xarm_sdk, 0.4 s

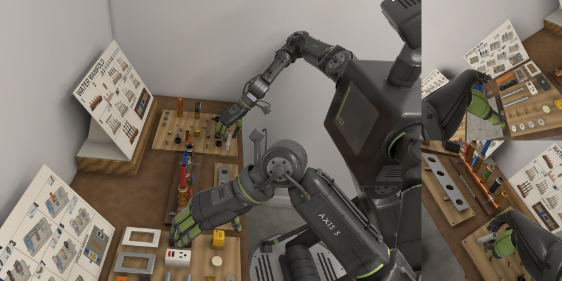R 376 -286 872, 0 -1 -100, 95 32 0, 30, tips 15 24 124, 24 69 125, 6 69 126, -10 40 66, -21 40 59. L 519 298 1113, 0 0 -100, -100 0 0, 96, tips 15 12 123, 21 -106 124, 4 -106 125, -13 -107 122, -28 -104 102. Base. Camera 584 650 1635, -11 -76 -64, -99 8 8
right.set_servo_cartesian([376.2, -286.3, 871.8, 180.0, 0.5, 108.4])
right.set_gripper_position(267)
right.move_thumb(15.4, 24.0, 124.1)
right.move_index(23.8, 68.9, 125.2)
right.move_middle(5.9, 69.4, 125.5)
right.move_ring(-10.1, 40.1, 66.1)
right.move_little(-21.1, 39.6, 59.3)
left.set_servo_cartesian([519.0, 297.9, 1112.8, 179.9, 0.1, -90.0])
left.set_gripper_position(850)
left.move_thumb(15.0, 12.0, 123.1)
left.move_index(21.1, -105.6, 124.2)
left.move_middle(4.0, -106.2, 125.3)
left.move_ring(-12.6, -106.9, 121.5)
left.move_little(-28.1, -104.4, 102.2)
base.move(0.0, 0.0, 0.0)

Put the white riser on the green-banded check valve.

right.set_servo_cartesian([376.2, -286.3, 864.8, 180.1, 0.4, 108.4])
right.set_gripper_position(215)
right.move_thumb(15.4, 28.0, 124.1)
right.move_index(23.8, 64.9, 125.2)
right.move_middle(5.9, 64.4, 125.5)
right.move_ring(-10.1, 40.1, 66.6)
right.move_little(-20.8, 39.5, 59.4)
left.set_servo_cartesian([519.0, 298.0, 1112.8, 179.9, 0.0, -90.0])
